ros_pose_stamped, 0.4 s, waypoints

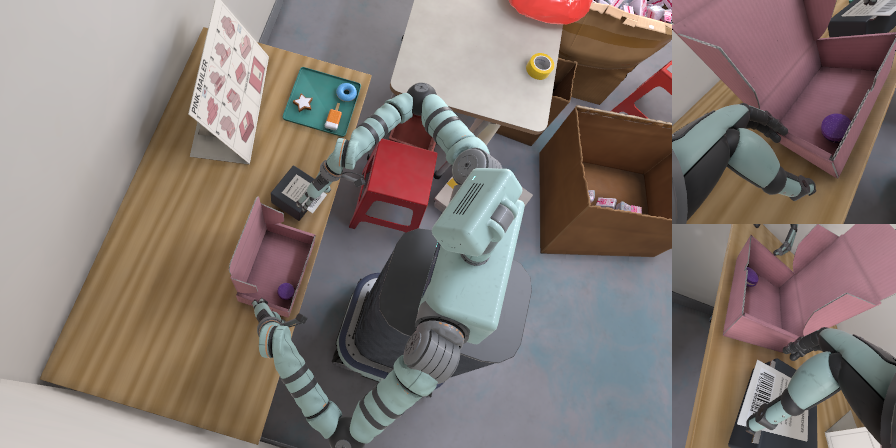R 446 -131 914, 4 -5 -100, 56 83 -2, 81, tips 13 -8 104, 18 87 105, 3 87 105. L 443 222 890, -21 -23 -95, -90 42 9, 60, tips 13 -3 104, 18 -76 105, 3 -75 105. Base. Camera 303 481 2380, 4 -36 -93, -94 -32 8
right_pose: {position: {x: 0.4461, y: -0.1314, z: 0.9138}, orientation: {x: 0.291, y: 0.956, z: -0.020, w: 0.026}}
right_gripper: {position: 0.0806}
right_thumb: {thumb_x: 0.0128, thumb_y: -0.0085, thumb_z: 0.1038}
right_index: {index_x: 0.0180, index_y: 0.0868, index_z: 0.1050}
right_middle: {middle_x: 0.0032, middle_y: 0.0874, middle_z: 0.1051}
left_pose: {position: {x: 0.4435, y: 0.2219, z: 0.8901}, orientation: {x: 0.536, y: -0.830, z: 0.041, w: 0.152}}
left_gripper: {position: 0.0605}
left_thumb: {thumb_x: 0.0133, thumb_y: -0.0026, thumb_z: 0.1043}
left_index: {index_x: 0.0178, index_y: -0.0759, index_z: 0.1051}
left_middle: {middle_x: 0.0030, middle_y: -0.0754, middle_z: 0.1048}
base: {forward: 0.0000, left: 0.0000, turn_left: 0.000}

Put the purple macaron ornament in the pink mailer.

right_pose: {position: {x: 0.4682, y: -0.2752, z: 0.9135}, orientation: {x: 0.454, y: 0.887, z: -0.055, w: 0.064}}
right_thumb: {thumb_x: 0.0129, thumb_y: -0.0080, thumb_z: 0.1040}
right_index: {index_x: 0.0179, index_y: 0.0869, index_z: 0.1053}
right_middle: {middle_x: 0.0033, middle_y: 0.0870, middle_z: 0.1048}
left_pose: {position: {x: 0.4430, y: 0.2217, z: 0.8848}, orientation: {x: 0.537, y: -0.829, z: 0.033, w: 0.157}}
left_gripper: {position: 0.0625}
left_thumb: {thumb_x: 0.0132, thumb_y: -0.0025, thumb_z: 0.1042}
left_index: {index_x: 0.0165, index_y: -0.0776, index_z: 0.1051}
left_middle: {middle_x: 0.0030, middle_y: -0.0755, middle_z: 0.1048}
base: {forward: 0.0002, left: 0.0000, turn_left: 0.000}
